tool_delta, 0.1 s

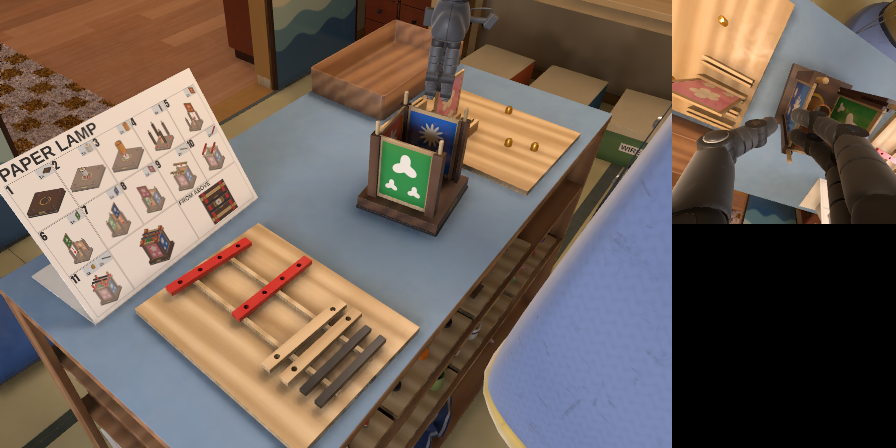R 213 573 1036, -3 100 -4, -25 -5 -97, 16, tips 0 -20 177, 15 18 178, -15 18 178. Base. Camera 797, 0 68 74, 100 0 0

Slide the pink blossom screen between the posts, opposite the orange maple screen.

R501476495501500481501t500499500i500500500m500500500 B500500500
